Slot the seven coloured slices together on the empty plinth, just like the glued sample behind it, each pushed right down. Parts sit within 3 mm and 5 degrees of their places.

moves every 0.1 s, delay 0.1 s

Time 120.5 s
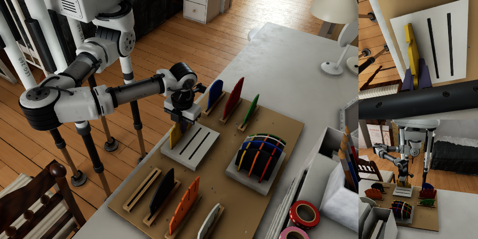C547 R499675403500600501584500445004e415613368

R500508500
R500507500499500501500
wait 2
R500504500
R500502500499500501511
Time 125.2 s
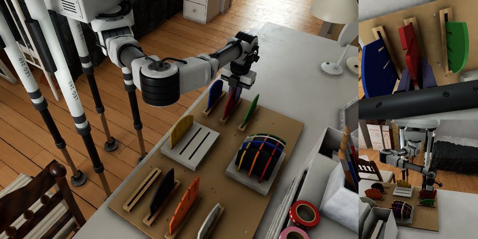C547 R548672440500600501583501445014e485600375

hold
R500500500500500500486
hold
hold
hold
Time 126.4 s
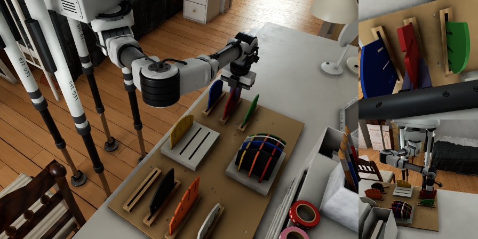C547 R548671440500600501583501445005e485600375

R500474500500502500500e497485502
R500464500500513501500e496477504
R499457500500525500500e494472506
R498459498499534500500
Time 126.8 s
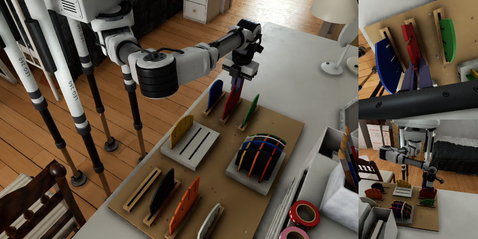C547 R548659440499600501576502435005e484594376

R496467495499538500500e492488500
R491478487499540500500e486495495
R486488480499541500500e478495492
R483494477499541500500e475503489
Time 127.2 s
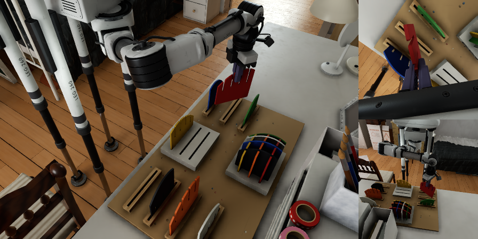C547 R545646436499600499530500405004e480587376

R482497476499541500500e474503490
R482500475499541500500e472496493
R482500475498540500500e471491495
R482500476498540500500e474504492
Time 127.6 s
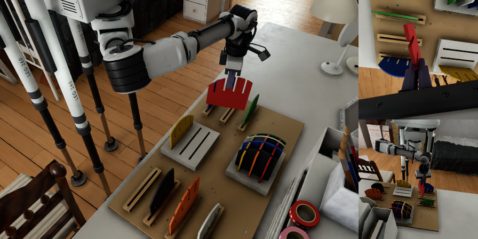C547 R538645425499600498471498404004e468586372

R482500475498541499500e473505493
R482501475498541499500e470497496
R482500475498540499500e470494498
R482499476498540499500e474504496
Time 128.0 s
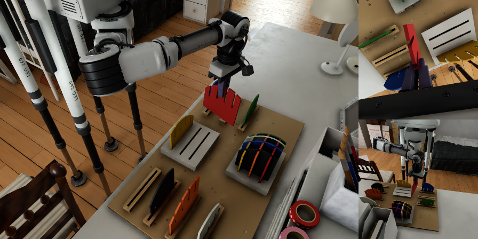C547 R530645415498600496423496437004e456586370

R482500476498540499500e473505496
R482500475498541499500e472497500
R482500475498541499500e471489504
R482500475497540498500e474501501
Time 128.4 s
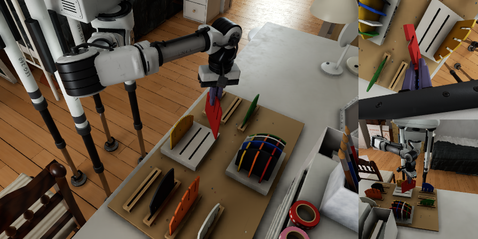C547 R523645404497600495400496491004e445586369

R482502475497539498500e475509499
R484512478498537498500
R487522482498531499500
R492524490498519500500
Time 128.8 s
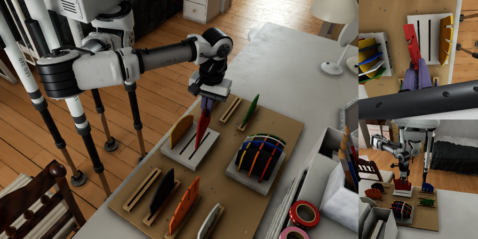C547 R516649395496600494411499545004e434588369

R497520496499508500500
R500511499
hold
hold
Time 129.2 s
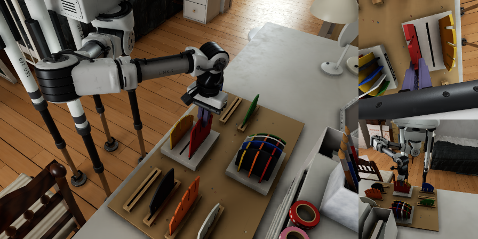C547 R515656393495600493417500555004e432590368

R500502502499500501500
R500504503498500501500
R500506502
R500507501
R500507501
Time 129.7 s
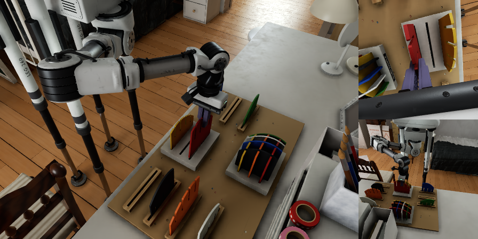C547 R515657394494599491416500555004e434590368

R501505501
R502504503
R504504505
R504504505501500499500
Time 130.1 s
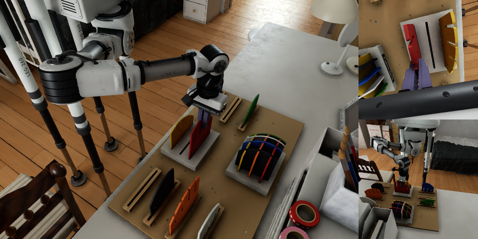C547 R515659394494599491417500555004e434591368

R503504504503500498500
R502504502505500497500
R500505500505500496500
R499507499506500496500
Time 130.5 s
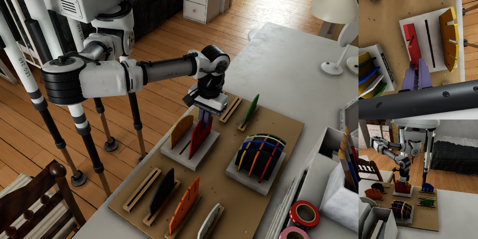C547 R515660395494600492417500555004e435592367

R498509498506500496500e486510500
R498511497
R498511497503499498500
R499511498
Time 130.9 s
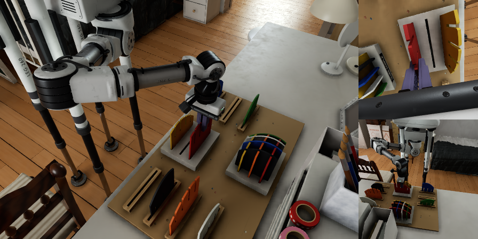C547 R514661394499600498417500555004e430595367

hold
hold
R499506499
R499502499500500500511
hold
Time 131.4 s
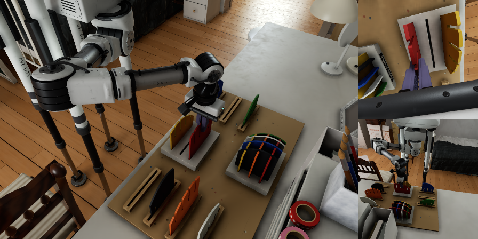C547 R514662393500600500417500555004e429596367

hold
R500501500
hold
hold
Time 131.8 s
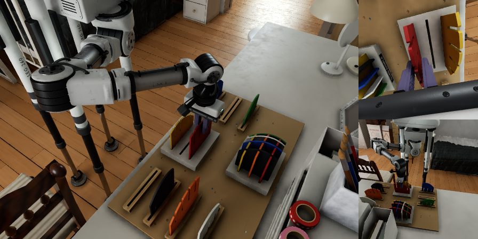C547 R514662393500600500417500555015e428596367

hold
R500494499
R500485500
R500471500
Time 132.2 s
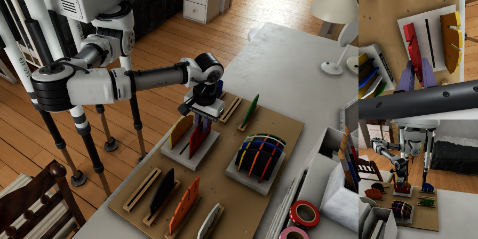C547 R514661393500600500417500555015e428596367

R499462498
R496467485
R492480469500500500504e486495505
R489491457e482499505
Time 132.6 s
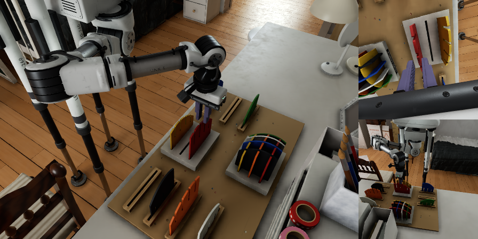C547 R514648391500600499417500555015e426591369

R488497451500500500509
R487500449
R487500449500500500504
R487500449e492506501
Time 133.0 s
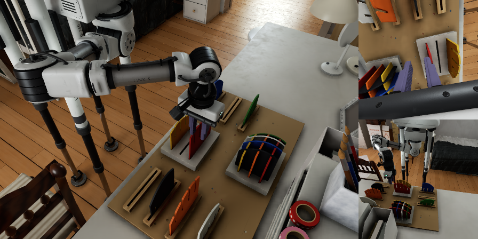C547 R509646371500600500417500555024e419593370

R488500449e495502501
R488500449500500500500
R488501450
R489505455
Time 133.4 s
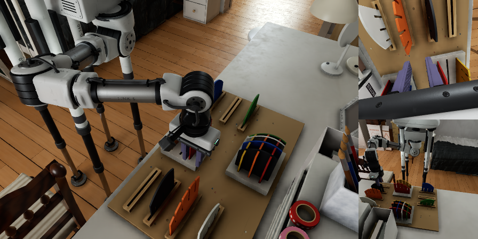C547 R504646350500600500417500555028e417595370

R491508462499500500503
R495512477e502506498
R498514491e500504499
R500510500
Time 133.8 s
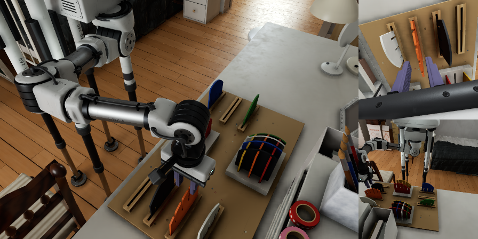C547 R501649334500600500417500555031e418599369

hold
hold
hold
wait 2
R500505500500500500497
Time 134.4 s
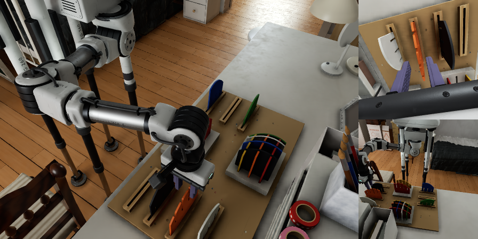C547 R501651334500600500417500555031e418599369

R499513499501500500492
R499524499
R499532499500500500496
R499536500500500500500e497515499
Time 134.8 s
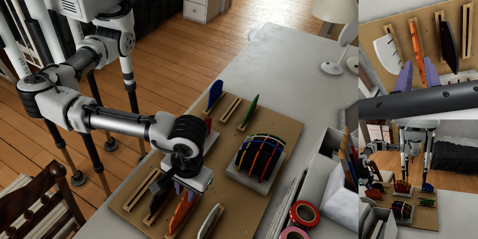C547 R500658334500600501416500555019e417602369

R500535500500500500495
R500527500
R500518500
R500509500
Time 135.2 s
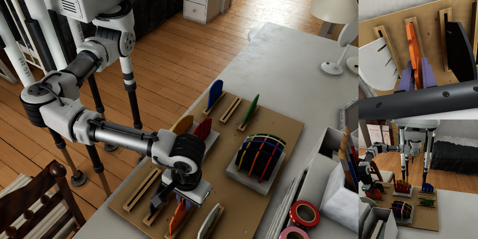C547 R500671334500600501416499555014e417609368

hold
hold
R500499500500500500486
hold
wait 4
